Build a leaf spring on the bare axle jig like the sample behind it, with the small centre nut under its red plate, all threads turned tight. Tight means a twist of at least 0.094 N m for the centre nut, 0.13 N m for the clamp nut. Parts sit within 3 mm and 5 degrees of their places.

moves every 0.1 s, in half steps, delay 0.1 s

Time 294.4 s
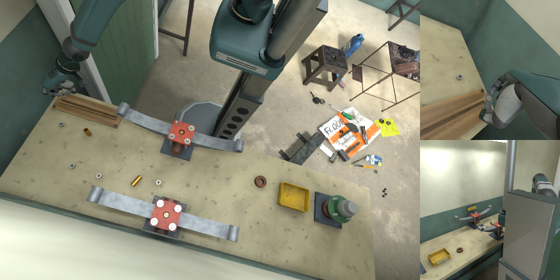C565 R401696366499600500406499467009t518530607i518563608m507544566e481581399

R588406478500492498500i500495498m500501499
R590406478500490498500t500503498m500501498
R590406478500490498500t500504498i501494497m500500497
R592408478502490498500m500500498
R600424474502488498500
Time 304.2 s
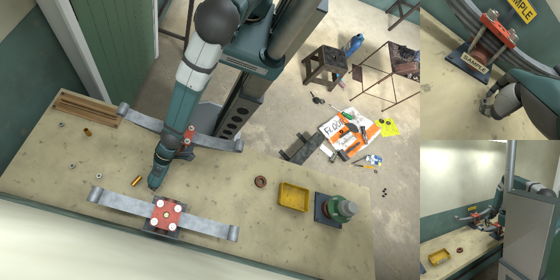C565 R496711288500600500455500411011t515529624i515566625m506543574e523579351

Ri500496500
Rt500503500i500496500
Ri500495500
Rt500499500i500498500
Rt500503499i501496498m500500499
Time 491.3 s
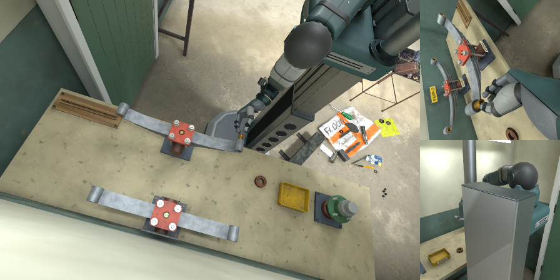C565 R571675335474501403448584514009t516534624i524557626m506558626e574577343

R500500496t500505500m500495500
R498500490t499505500m500495500
R496500486500498500500t499505500i500499500
R496498484t500501499m500499499
R496500482500498500500t501506498i499497499m500497498
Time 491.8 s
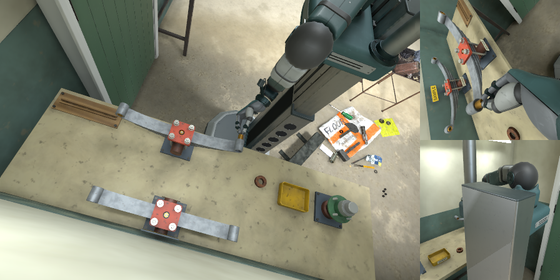C565 R571675333475500403448584513000t515540625i524551625m506551626e575576343

R496500482500498500500t501507498i499496499m500496498
R496500482
R496500480502498500500t500503499i499498499m500498499
R496500480502498500500
R496498482500498500500
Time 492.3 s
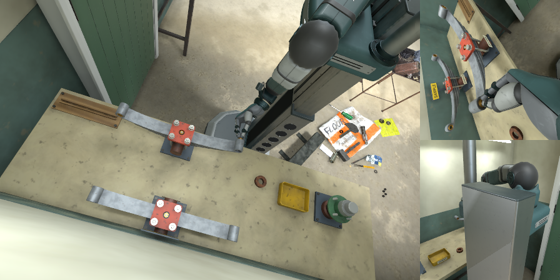C565 R569675328477500403448584512000t515542624i524550625m506550625e576574341

R496500488
Rm500499500
hold
Ri500499500
R500498496
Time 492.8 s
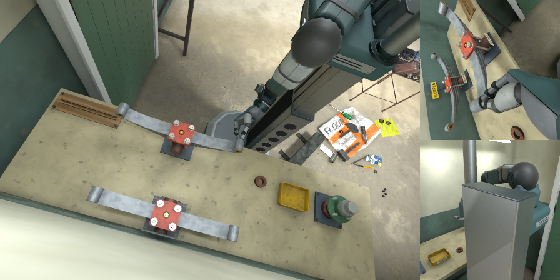C565 R569675327477500403448584512000t515541624i523549625m506549625e576573341

R500498504
R502500512500502500500
R504500522500502500500
R508500528500502500500
R506500524500502500500
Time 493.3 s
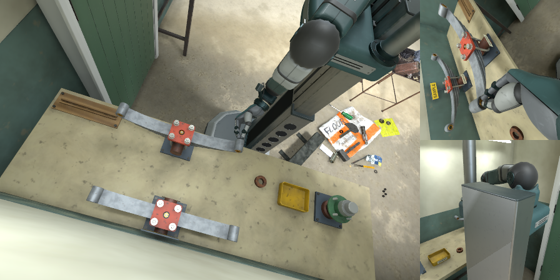C565 R570675329477500403448584513000t515541624i524550625m507550625e576574342

R504500516500502500500
hold
hold
R500500502
hold
hold
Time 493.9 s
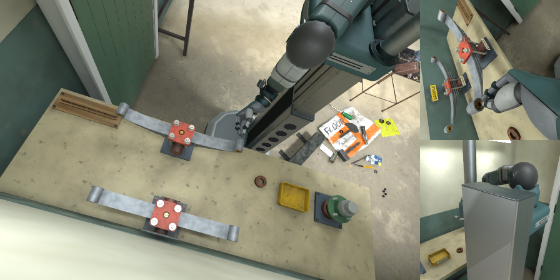C565 R570675332475500403448584514000t515541624i524550625m507550625e575576342

hold
R498500494
R496500486500498500500
R496500482
R496500480500498500500
R494500480500498500500
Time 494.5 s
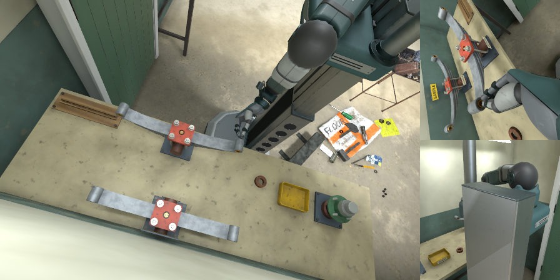C565 R570675330476500403448584513000t515541624i524550625m507550625e575575342

R494498480
R496500482500498500500
R496500484
hold
hold
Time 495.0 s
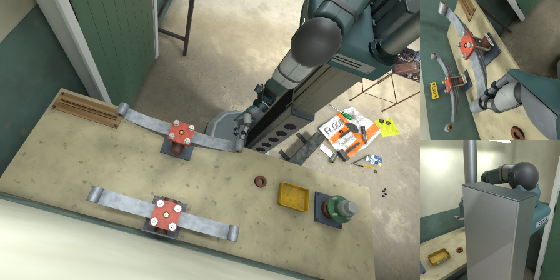C565 R569675327477500403448584512000t515541624i524549625m506549625e576573341

hold
hold
R500498496
R502498504
R504500516500502500500
R508500526
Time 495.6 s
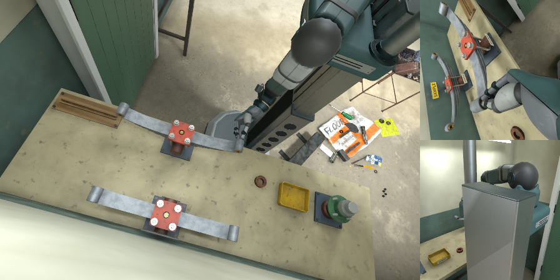C565 R569675327477500403447584512000t515541624i524550625m507550625e576573341

R509500530500502500500
R506498524
R504500512500502500500
hold
hold
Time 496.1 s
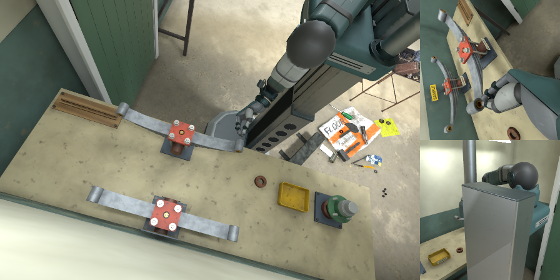C565 R571675332475500403448584514000t515541624i524550625m507550625e575576342

hold
hold
R498500492
R494500482500498500500
R494500474
R494500474500496500500
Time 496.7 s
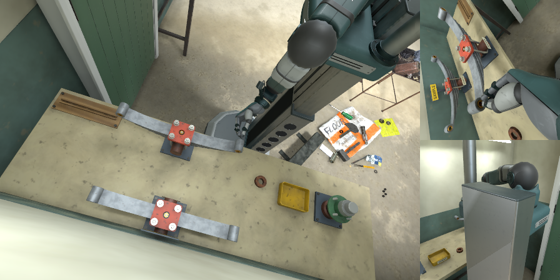C565 R570675330476500403448584513000t515541624i524550625m507550625e575575342

R494500478
R496500482
R496500486500498500500
R496498482
R496498482
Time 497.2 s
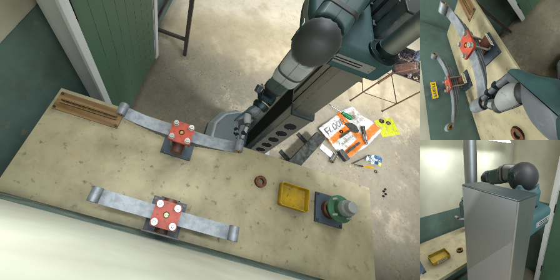C565 R569675327478500403448584512000t515541624i524549625m506549625e576573341

hold
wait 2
R498498492
R500498502500500502500
R504498514500502500500
R508498526
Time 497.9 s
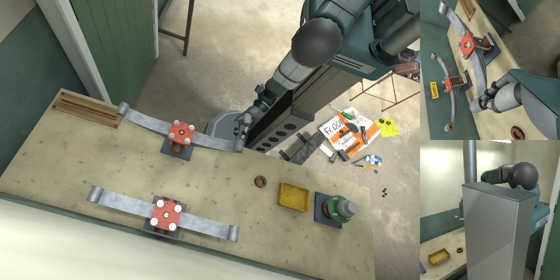C565 R569675327477500403447584512000t515541624i524550625m507550625e576573341

R509500532500504500500
R506500526
R504500514
hold
hold
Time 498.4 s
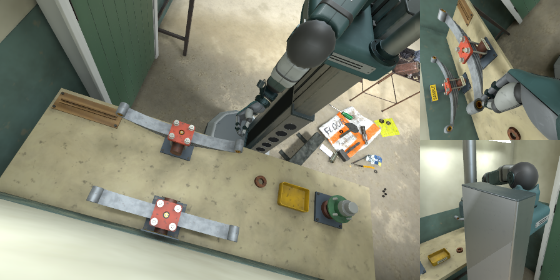C565 R570675332475500403448584514000t515541624i524550625m507550625e575575342

hold
hold
R502498508
R504496514500502500500t500495501i501507502m500508501
R506496520t500480501i501522502m501520501
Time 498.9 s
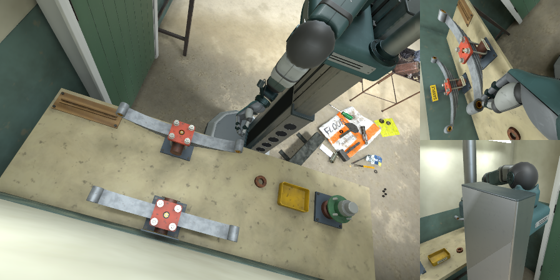C565 R571675333475500403448584514000t515541624i524550625m507550625e575576343

R506494524498504500500t500469500i500530500m500530500
R504494522i500525498m499522499
R504496518500502500500i499515498m499515499
R502498510m500507500
hold
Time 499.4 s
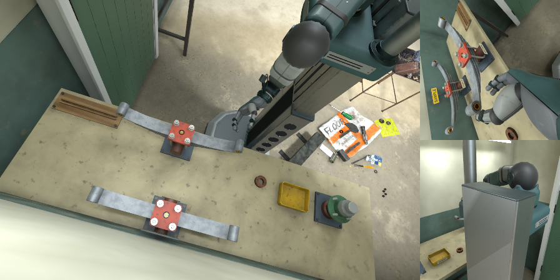C565 R572674338473500404448584515055t515511624i524582625m506580625e573577344

hold
hold
hold
hold
hold
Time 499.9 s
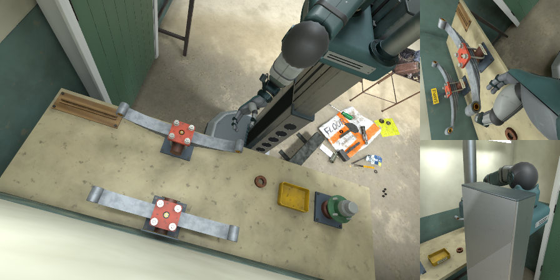C565 R572674338473500404448584515060t515509624i524584625m507584625e573578344

hold
hold
hold
hold
hold
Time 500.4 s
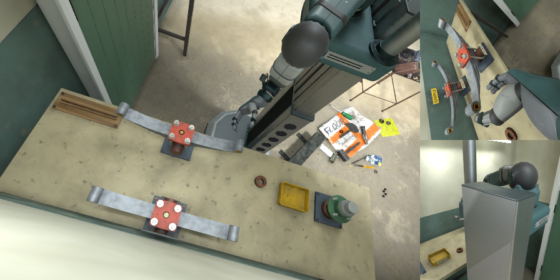C565 R572674338473500404448584515060t515509624i524584625m507584625e573578344

done
